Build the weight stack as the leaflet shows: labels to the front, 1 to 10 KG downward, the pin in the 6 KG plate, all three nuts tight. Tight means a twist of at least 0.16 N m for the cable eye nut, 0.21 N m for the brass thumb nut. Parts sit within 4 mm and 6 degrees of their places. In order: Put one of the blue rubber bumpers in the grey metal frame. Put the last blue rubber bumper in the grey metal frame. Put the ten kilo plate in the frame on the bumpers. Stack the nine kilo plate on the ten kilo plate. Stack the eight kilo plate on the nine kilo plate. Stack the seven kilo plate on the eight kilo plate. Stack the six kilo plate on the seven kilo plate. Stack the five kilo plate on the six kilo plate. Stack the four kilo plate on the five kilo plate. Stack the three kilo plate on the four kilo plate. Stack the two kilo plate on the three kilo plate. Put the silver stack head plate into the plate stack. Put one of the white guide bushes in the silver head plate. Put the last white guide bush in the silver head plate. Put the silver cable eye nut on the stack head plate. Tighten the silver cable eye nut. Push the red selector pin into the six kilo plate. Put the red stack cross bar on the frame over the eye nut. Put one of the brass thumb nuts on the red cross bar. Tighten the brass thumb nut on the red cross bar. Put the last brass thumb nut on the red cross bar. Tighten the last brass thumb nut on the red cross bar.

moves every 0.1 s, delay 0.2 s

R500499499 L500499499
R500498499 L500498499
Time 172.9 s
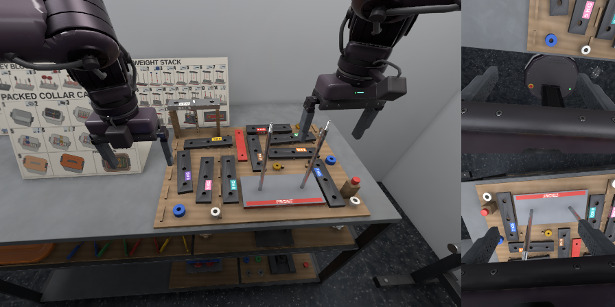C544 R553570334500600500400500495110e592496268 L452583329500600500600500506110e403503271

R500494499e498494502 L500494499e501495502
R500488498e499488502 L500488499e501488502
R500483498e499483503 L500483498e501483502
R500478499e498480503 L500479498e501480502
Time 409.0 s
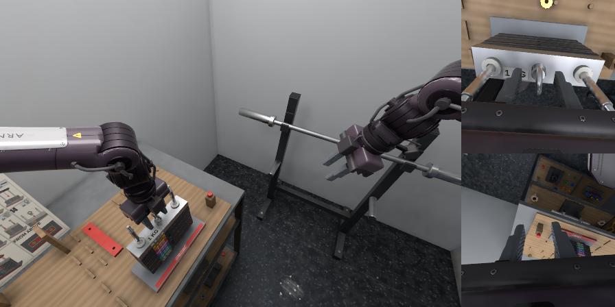C544 R566604340467592519487515402037e625545262 L447636323500600500538500593044e392534285

L499500499500443500500
L499500498500442500500
L499500499500442500500e500507502
L499499499500442500500
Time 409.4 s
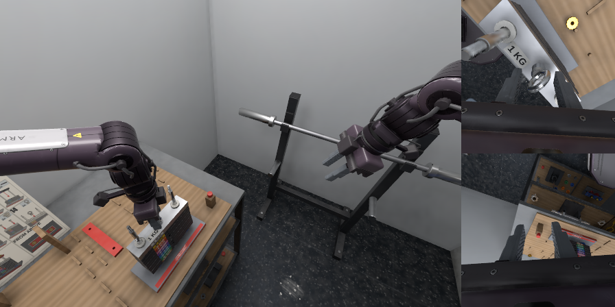C544 R566604340467592519487515402037e625545262 L447637323500600500452500588044e391538285

L500499498500442500500
L499500498500442500500
L499500499500446500460e500505501
L499500499500467500460
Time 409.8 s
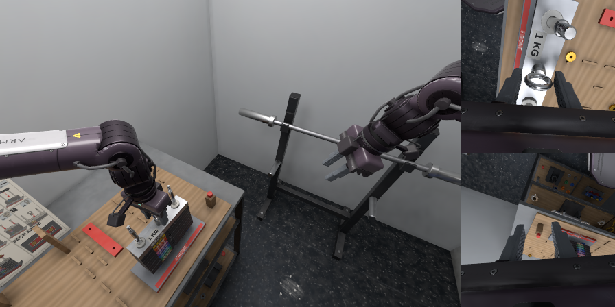C544 R566604340467592519487515402037e625545262 L447636323500600499404500528044e390541285

L500499499501489500460
hold
hold
L499500499500501500462
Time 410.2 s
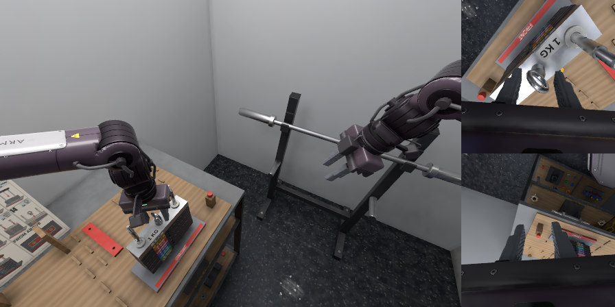C544 R566604339467592519487515402037e625545262 L447636323500600500401500487037e390542285

hold
hold
L499500499500504500500
L499500499500524500500
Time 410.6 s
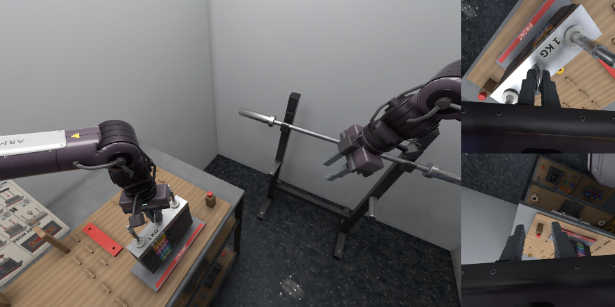C544 R566604340467592519487515402037e625545262 L447636323500600500401500488007e390542285

L499500499500547500500
L499500499500557500500
L499500499500557500500e506491503
L499500498500557500500
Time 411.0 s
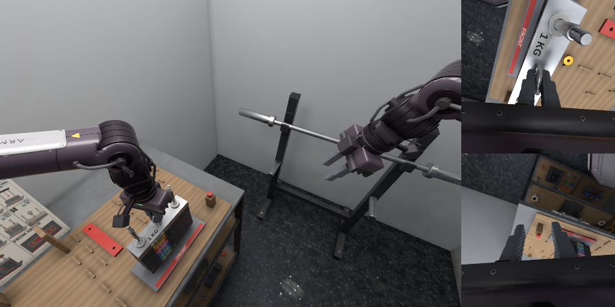C544 R566604340467592519487515402037e625545262 L447636324500600500411500546007e390540285

L499500498500558500500
L500500498500558500500
L499500498500558500500e507491503
L499500498500558500500
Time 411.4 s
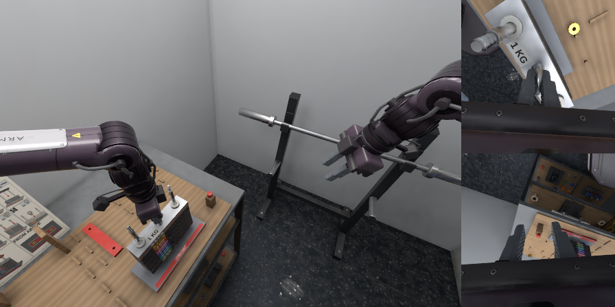C544 R566604340467592519487515402037e625545262 L447636323500600500480500598007e391537285

L500500498500554500537
L500500498500534500500
hold
hold
